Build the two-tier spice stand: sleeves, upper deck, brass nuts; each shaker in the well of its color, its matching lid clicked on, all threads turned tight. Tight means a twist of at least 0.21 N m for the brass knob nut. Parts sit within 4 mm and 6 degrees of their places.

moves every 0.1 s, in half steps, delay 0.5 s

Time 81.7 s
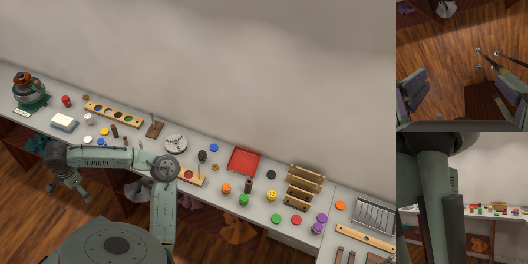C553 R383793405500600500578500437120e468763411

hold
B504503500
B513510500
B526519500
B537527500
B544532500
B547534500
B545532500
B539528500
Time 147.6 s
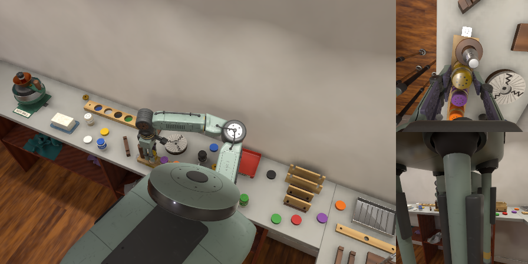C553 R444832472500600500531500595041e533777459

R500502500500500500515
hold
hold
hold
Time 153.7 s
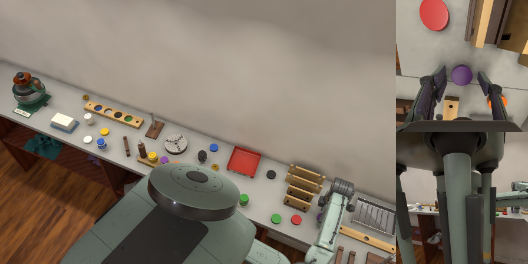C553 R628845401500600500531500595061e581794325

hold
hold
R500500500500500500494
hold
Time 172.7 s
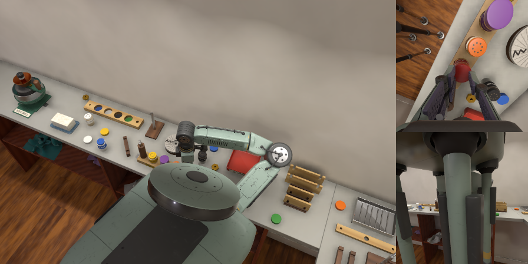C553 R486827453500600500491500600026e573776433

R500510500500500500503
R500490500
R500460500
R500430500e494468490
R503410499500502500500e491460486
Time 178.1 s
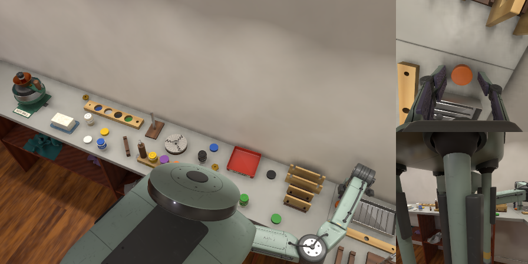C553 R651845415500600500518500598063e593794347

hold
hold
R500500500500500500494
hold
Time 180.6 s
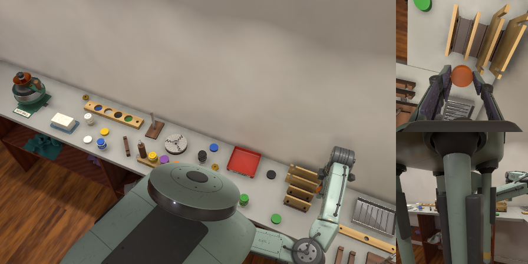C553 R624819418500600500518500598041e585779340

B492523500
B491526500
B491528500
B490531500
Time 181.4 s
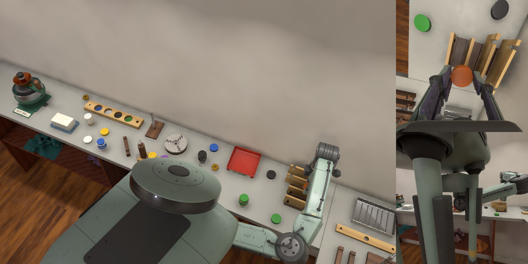C553 R609819424500600500518500598041e569779346

B486541500
B486541500
B485544500
B484545500
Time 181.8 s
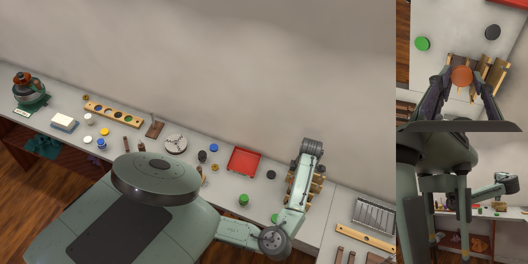C553 R597819429500600500518500598041e558779350

B484546500
B484546500
B485546500
B484547500
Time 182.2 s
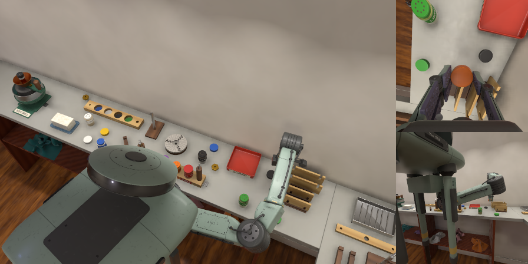C553 R580819435500600500518500598041e541779356

B484546500
B484546500
B485545500
B485545500
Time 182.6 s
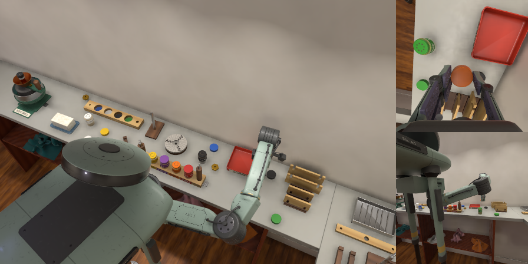C553 R561819442500600500518500598041e522779363

B485544500
B485543500
B486541501
B487539500
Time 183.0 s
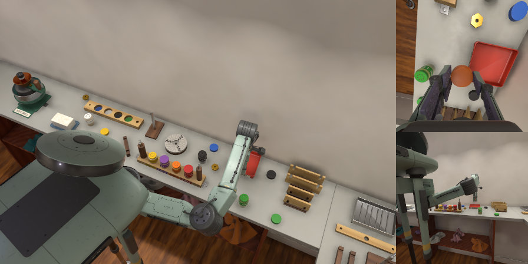C553 R541819449500600500518500598041e502779371

B487539500
B487537500
B488534500
B489531500
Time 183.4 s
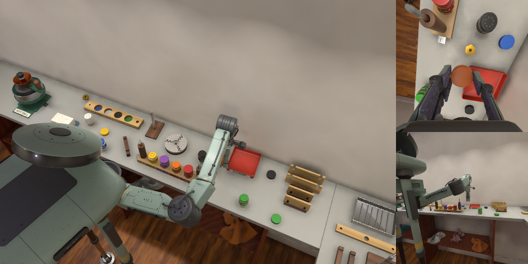C553 R522819457500600500518500598041e484779378

B490528500
B491526500
B492524500
B493521500
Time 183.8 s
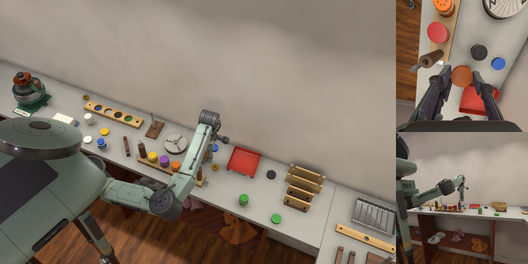C553 R506819463500600500518500598041e468779384

B494518500
B495515500
B496512500
B497508500
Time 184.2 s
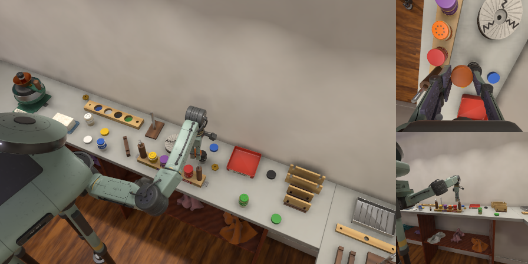C553 R494819467500600500518500598041e456779388

B498505500
hold
hold
hold
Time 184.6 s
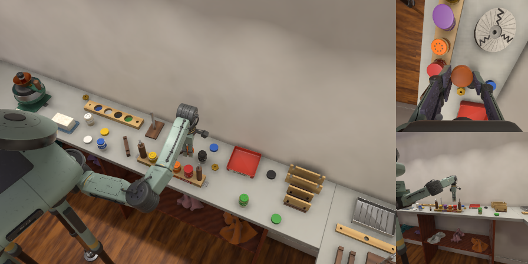C553 R486819470500600500518500598041e448779392

R485502481
R466504462
R453512451e469508441
R451524452499502502500e467510442
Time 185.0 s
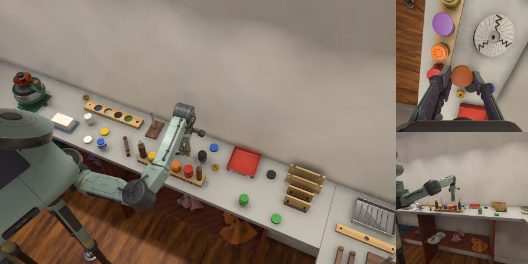C553 R484819471500600500518500598041e445779392

R460530464e474512455
R475530478
R489520490
hold
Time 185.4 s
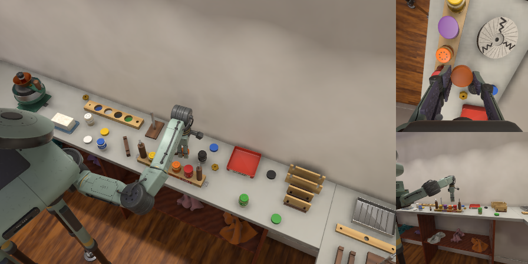C553 R479819466500600500518500598041e441780384

hold
R499500502
R500502500
R500508500
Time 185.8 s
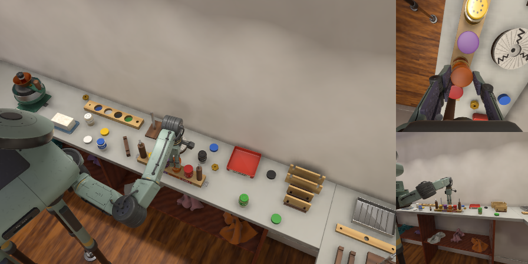C553 R472825459500600500519500598041e438782378

R501514498
R501518498
R500518500
R500516500
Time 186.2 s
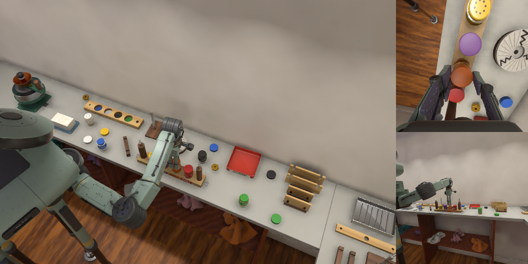C553 R472826459500600500519500598041e438783378

R500512500
hold
hold
R500500500
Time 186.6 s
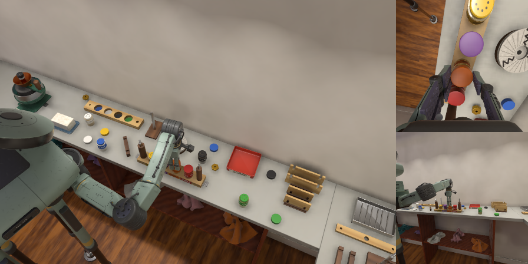C553 R472829459500600500519500598041e438785377

hold
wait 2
R500500500500500500513
hold
hold
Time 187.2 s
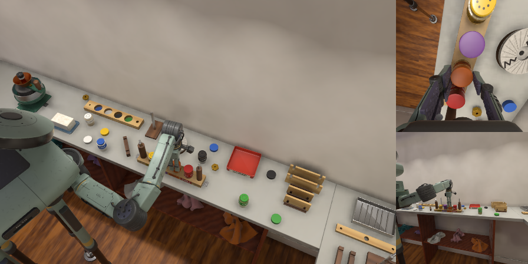C553 R472830459500600500519500598041e438786377

hold
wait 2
R500496500
R500482500
R500474500500500500472
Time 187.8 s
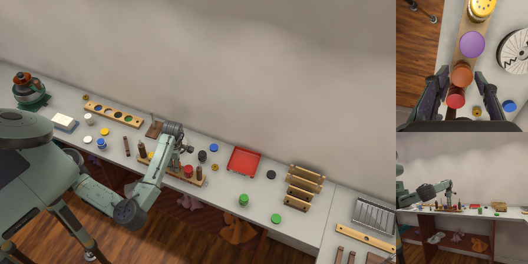C553 R472830459500600500519500598055e438786377

R500482500
R500492500
R500500500
R500506500
R500516500
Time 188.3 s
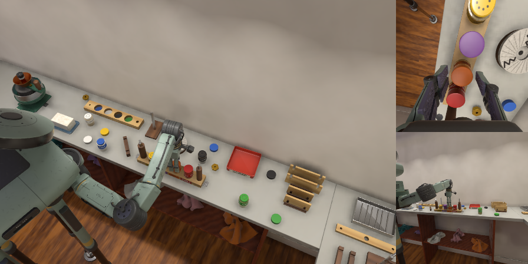C553 R472829459500600500519500598055e438785377

R500524500
R500526500e498508495
R500532500
hold
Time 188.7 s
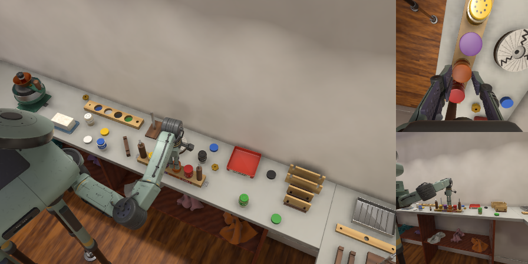C553 R472826459500600500519500598034e438785378

hold
R501512498499500502503
R497496501
R483484516
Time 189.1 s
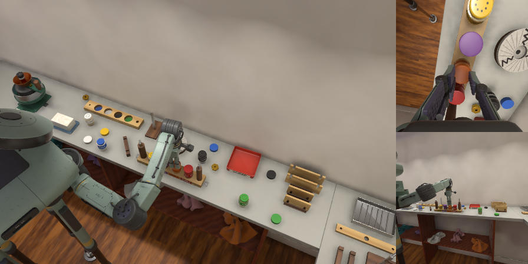C553 R472828459500600500519500598027e438785377

R465476538e508476520
R445478559e515472532
R431486572e520472544
R425492580e523472552
